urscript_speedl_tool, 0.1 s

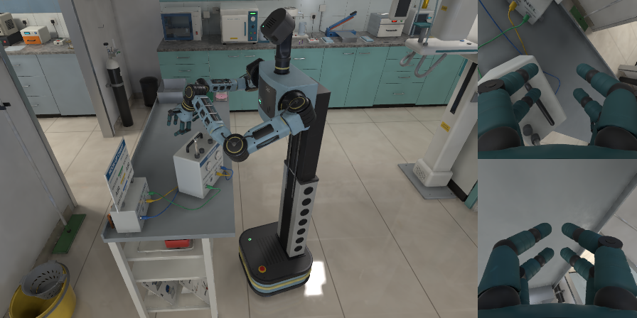R -296 853 1557, -40 92 5, -83 -34 -44, 11, tips 19 -14 130, 19 13 130, -19 12 130, -19 -12 130. L -294 693 1168, -51 85 15, -58 -46 68, 45, tips 19 31 131, 19 -31 131, -19 -31 131, -19 30 132. Base. Camera 1928, 0 60 80, 100 1 0

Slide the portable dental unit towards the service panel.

speedl(in_tool([0.223, -0.141, 0.058, -0.19, 0.45, 0.68]), a=5) # right
rq_move(230) # right
set_thumb([0.000, -0.038, 0.024]) # right
set_index([0.000, 0.079, 0.032]) # right
set_middle([0.000, 0.088, 0.032]) # right
set_ring([0.000, -0.089, 0.032]) # right
speedl(in_tool([-0.202, -0.046, 0.053, 0.40, -0.14, -0.72]), a=5) # left
rq_move(153) # left
set_thumb([0.000, 0.000, 0.000]) # left
set_index([0.000, 0.000, 0.000]) # left
set_middle([0.000, 0.000, 0.000]) # left
set_ring([0.000, 0.000, 0.000]) # left
set_base([0.000, 0.000, 0.00])
